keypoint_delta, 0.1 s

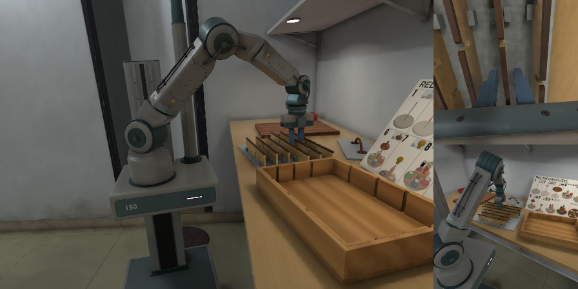R 289 275 908, 0 100 1, 99 0 14, 21. Base. Camera 313, -2 27 96, 100 6 0

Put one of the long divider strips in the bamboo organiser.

R500499500521501503479501497 B500500500
